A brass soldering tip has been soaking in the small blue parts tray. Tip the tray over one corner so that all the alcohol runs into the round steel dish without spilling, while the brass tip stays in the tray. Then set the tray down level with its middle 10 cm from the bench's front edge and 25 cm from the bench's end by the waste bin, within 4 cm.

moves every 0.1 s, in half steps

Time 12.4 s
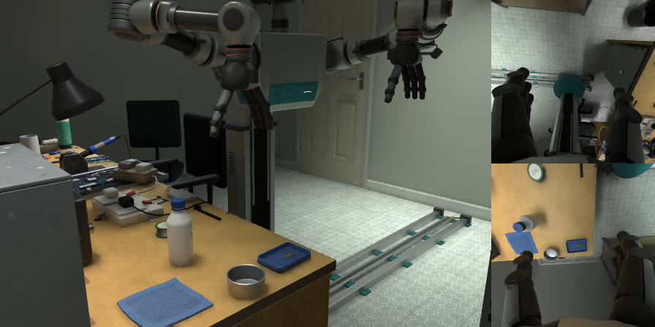C514 R497534482500600500576500565126t500425645i523574647m500574647r477574647e425469529 L614523541500600500424500436126t500576645i523426647m500426647r477426647e652477613

hold
B500500506
B500500520
B500500538
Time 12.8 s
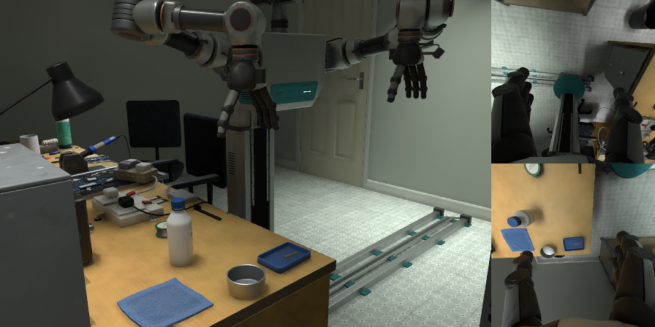C514 R503534481500600500574500568126t500425645i523574647m500574647r477574647e428469526 L618523544500600500426500433126t500576645i523426647m500426647r477426647e653477616

B500500551
B500500558
B500500556
B500500547
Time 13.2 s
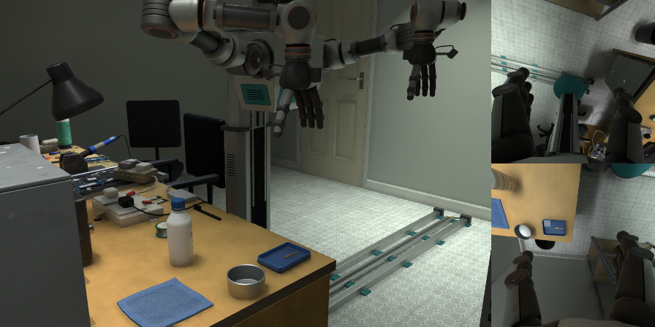C514 R533534480500600500561500579126t500425645i523574647m500574647r477574647e450468512 L635523561500600500439500421126t500576645i523426647m500426647r477426647e657477638

B500500532
B500500514
hold
hold
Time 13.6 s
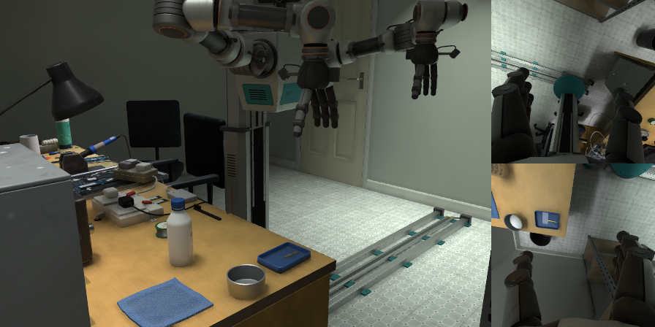C514 R539534480500600500558500581126t500425645i523574647m500574647r477574647e458468508 L638523566500600500442500419126t500576645i523426647m500426647r477426647e657477646

hold
hold
hold
R500500497500502500500
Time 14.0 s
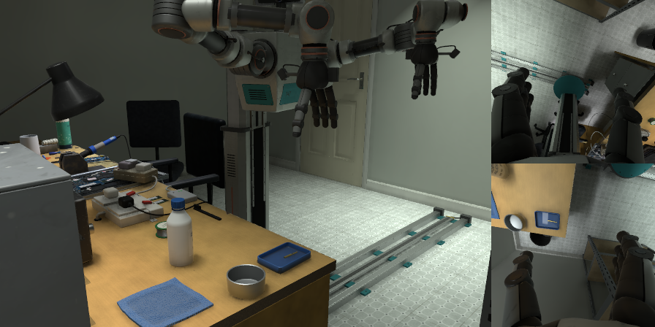C514 R539534480500600500558500581126t500425645i523574647m500574647r477574647e458469508 L638523566500600500442500419126t500576645i523426647m500426647r477426647e657477645

R498506490499508498500e498514497
R496514476498522497500e493536493
R494524463498538494500e490558490
R489536449497554492500e488578489
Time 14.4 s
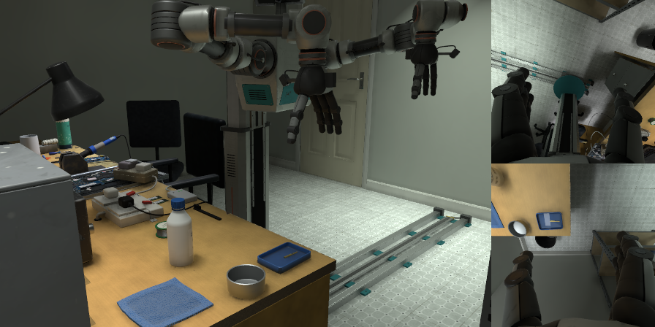C514 R538538474503600499574499567126t500425645i523574647m500574647r477574647e456476506 L638523566500600500442500419126t500576645i523426647m500426647r477426647e657477645

R483550441497566492500e484600491
R476564438498578494500e489614495 Le502498499
R469580439501588494500e494626502 Le499500498
R462592446502592496500e500636510
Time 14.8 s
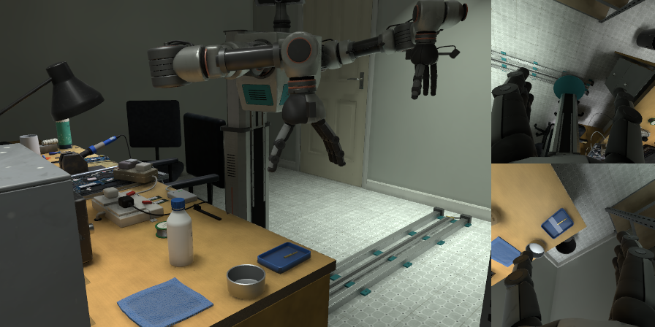C514 R532553461506600496599494512126t500425645i523574647m500574647r477574647e454500505 L638523566500600500442500419126t500576645i523426647m500426647r477426647e657477645

R467598457503592498500e507632517
R463606472506590501500e510624525
R465602485505584504500e515612529
R471592496505574507500e516596530
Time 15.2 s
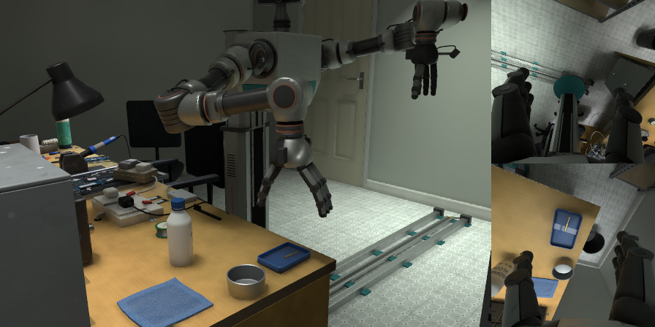C514 R525572455504600498589495454126t500425645i523574647m500574647r477574647e456527510 L638523566500600500442500419126t500576645i523426647m500426647r477426647e657477645

R476578504505560507500e517576527
R483558507503542505500e512554521
R491534504502524503500e508530514
R497514502
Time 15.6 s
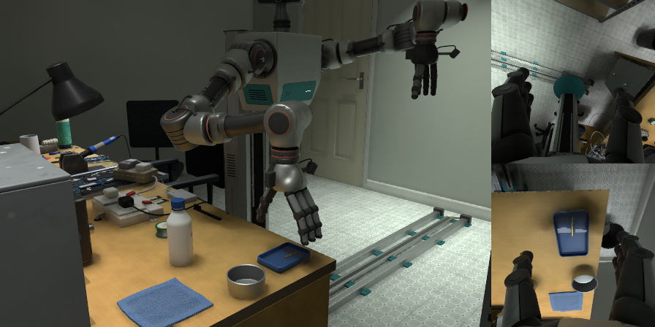C514 R521586456500600501568500427126t500425645i523574647m500574647r477574647e459539515 L638523566500600500442500419126t500576645i523426647m500426647r477426647e657477645

R500502500498502501500
hold
hold
R501508502t500505500i500495500m500495500r500495500
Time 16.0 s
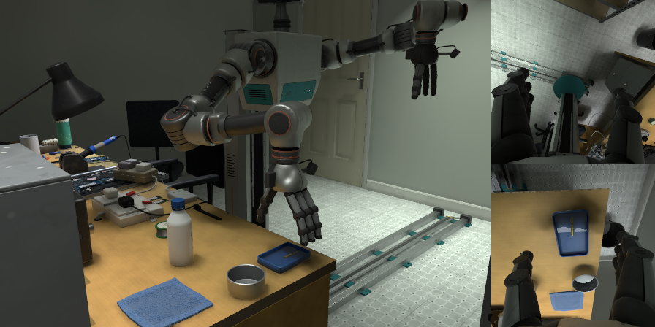C514 R521586456500600500568500426126t500425645i523574647m500574647r477574647e459539515 L638523566500600500442500419126t500576645i523426647m500426647r477426647e657477645

R501520502t500510500i500490500m500490500r500490500
R501532502t500511500i500489500m500489500r500489500
R501538502t500510499i500489499m500489499r500489499
R502542499t500508499i500489499m500489499r500489499
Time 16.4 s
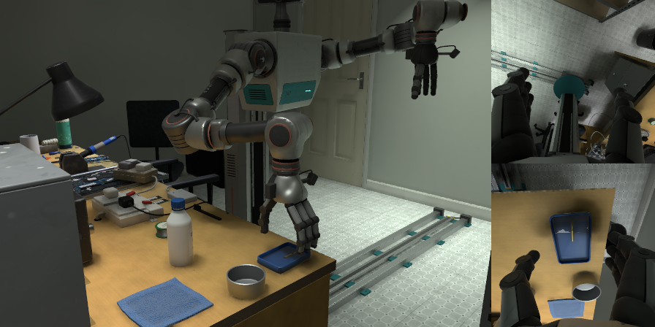C514 R521593457500600500568500427105t500437645i523560647m500560647r477560647e460542516 L638523566500600500442500419126t500576645i523426647m500426647r477426647e657477645

R500542500t500507500i500491500m500491500r500491500
R501538502t500506500
R500532500t500506500
R500524500t500498500i500497500m500497500r500497500
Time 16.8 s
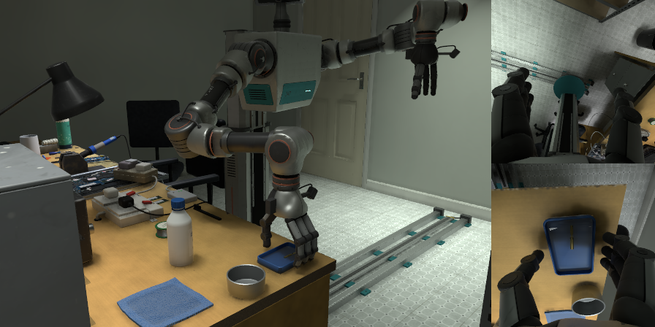C514 R521601457500600500568500427092t500444645i523553647m500553647r477553647e461545518 L638523566500600500442500419126t500576645i523426647m500426647r477426647e657477645

R500516500t500498500i500499500m500499500r500499500
R500510500t500503500
R500506500t500505500i500498500m500498500r500498500
Rt500504500i500501500m500501500r500501500
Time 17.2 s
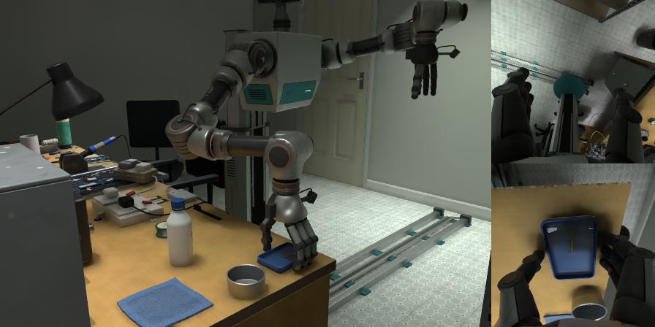C514 R521603457500600500568500427089t500445645i523551647m500551647r477551647e461546518 L638523566500600500442500419126t500576645i523426647m500426647r477426647e657477645

Rt500503500i500499500m500499500r500499500
Ri500497500m500497500r500497500
Rt500505500i500495500m500495500r500495500
Rm500495500r500495500
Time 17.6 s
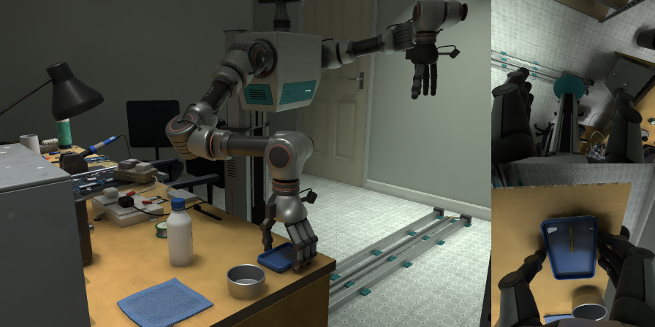C514 R521603457500600500568500427083t500448645i523548647m500548647r477548647e461546518 L638523566500600500442500419126t500576645i523426647m500426647r477426647e657477645

Ri500495500m500495500r500495500
Rt500503500i500495500m500495500r500495500
Rt500503500i500495500m500495500r500495500
Rt500503500i500495500m500495500r500495500
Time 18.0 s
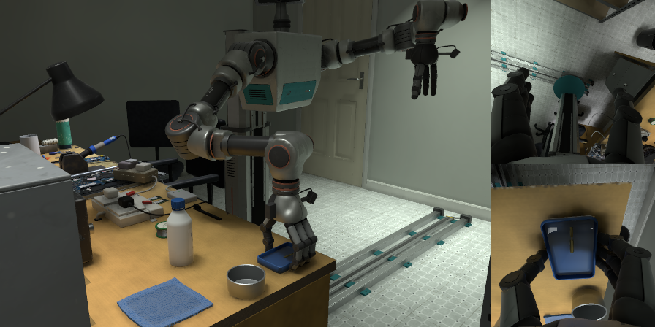C514 R521603457500600500568500427074t500451645i523543647m500543647r477543647e461546518 L638523566500600500442500419126t500576645i523426647m500426647r477426647e657477645

Rt500504500i500495500m500495500r500495500
Rt500499500i500495500m500495500r500495500
Rt500502500i500499500m500499500r500499500
Rt500507500i500498500m500498500r500498500
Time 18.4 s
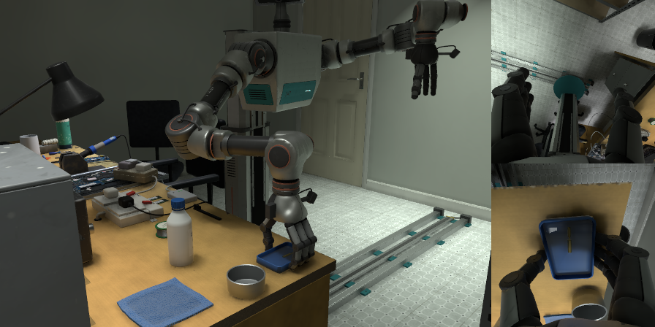C514 R521603457500600500568500427073t500450645i523540647m500540647r477540647e461546518 L638523566500600500442500419126t500576645i523426647m500426647r477426647e657477645

Rt500513499i500497499m500497499r500497499
Rt500514499i500496499m500496499r500496499
Ri500494499m500494499r500494499
Ri500493500m500493500r500493500
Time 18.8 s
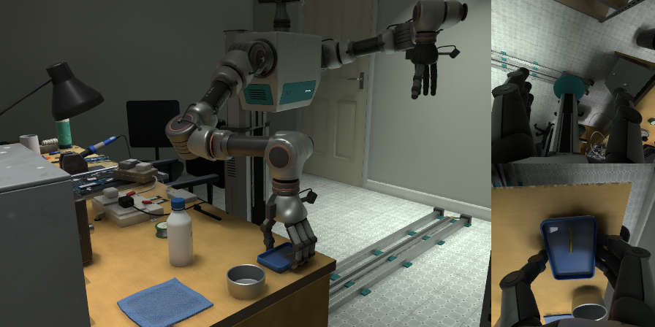C514 R521603457500600500568500427071t500453645i523541646m500541646r477541646e461546518 L638523566500600500442500419126t500576645i523426647m500426647r477426647e657477645

hold
hold
R500498500500498500500
R499492498500496500500
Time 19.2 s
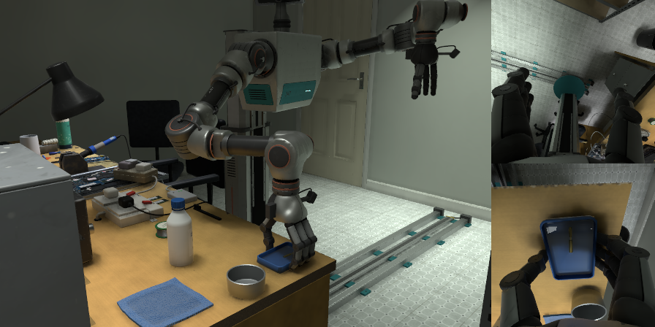C514 R521603457500600500569500427071t500453645i523541647m500541647r477541647e461546518 L638523566500600500442500419126t500576645i523426647m500426647r477426647e657477645

R495482493500492500500
R495472489500488500500
R491464484500484500500
R487462478500482500500
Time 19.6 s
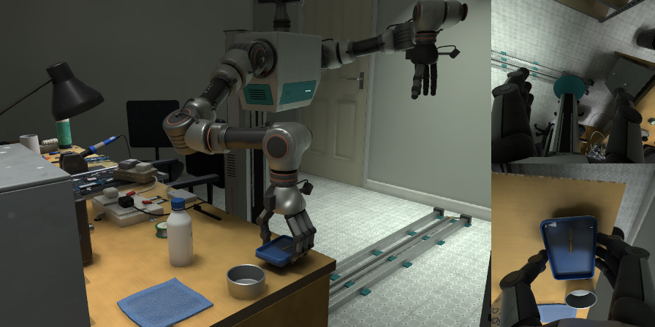C514 R520597454500600500576500435071t500453645i523541647m500541647r477541647e460542516 L638523566500600500442500419126t500576645i523426647m500426647r477426647e657477645

R482470474500478500500
R481478469500472500500
R479488466500470500500
R479494466500468500500
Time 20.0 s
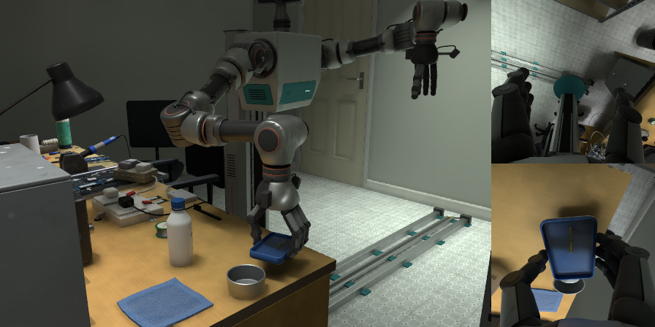C514 R515593447500600500588500452071t500453645i523541647m500541647r477541647e460536513 L638523566500600500442500419126t500576645i523426647m500426647r477426647e657477645

R479498466500470500500
R481500469500472500500
R483502473500474500500
R486502476500478500500
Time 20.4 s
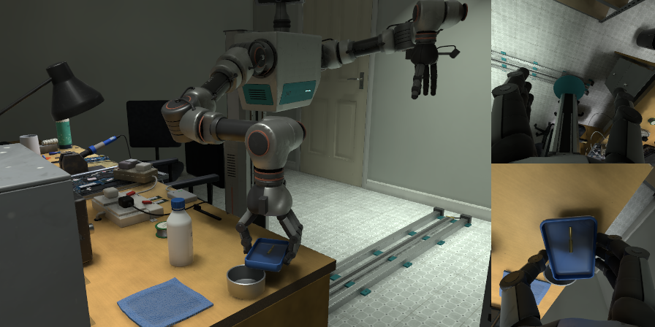C514 R511593440500600500596500472071t500453645i523541647m500541647r477541647e461533510 L638523566500600500442500419126t500576645i523426647m500426647r477426647e657477645

R490502482498484501500
R492502489498488501500
R495500493500492500500
R498500497500494500500
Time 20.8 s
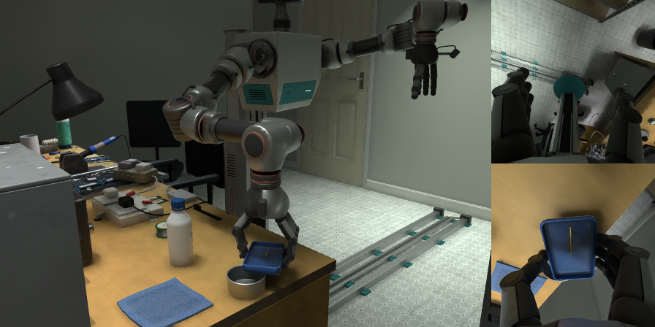C514 R510593438500600500598500480071t500453645i523541647m500541647r477541647e462532509 L638523566500600500442500419126t500576645i523426647m500426647r477426647e657477645

hold
hold
hold
R500498500502500499500
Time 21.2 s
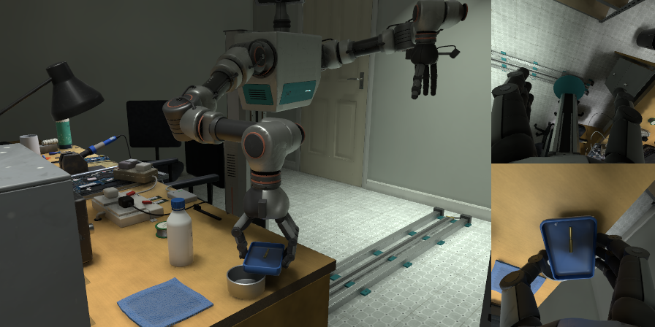C514 R509593438500600500598500481071t500453645i523541647m500541647r477541647e462532509 L638523566500600500442500419126t500576645i523426647m500426647r477426647e657477645

R500498500502500496500
R500498500504500495500
R500496500505500494500
R499496498506500491500
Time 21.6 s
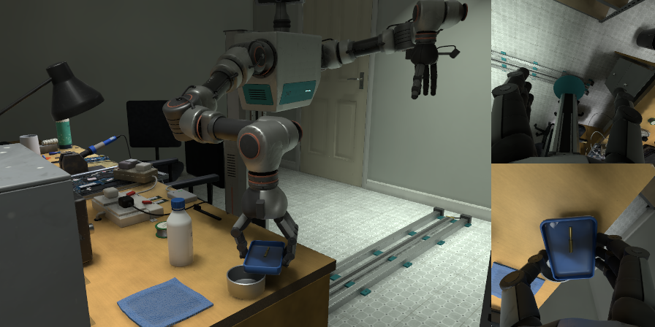C514 R510593438504600503598496481071t500453645i523541647m500541647r477541647e462532509 L638523566500600500442500419126t500576645i523426647m500426647r477426647e657477645

R499496498506500491500
R499496498506500491500
R499494498508500490500
R500494500506500491500
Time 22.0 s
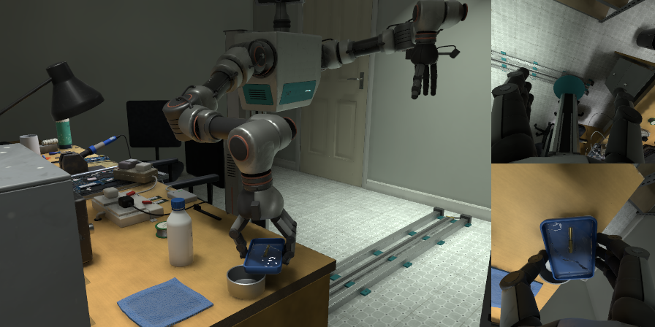C514 R509592438512599508598490481071t500453645i523541647m500541647r477541647e462532509 L638523566500600500442500419126t500576645i523426647m500426647r477426647e657477645

R497496500504502492500
R497498500504500492500
R499496498504500495500
R500496500503500498500
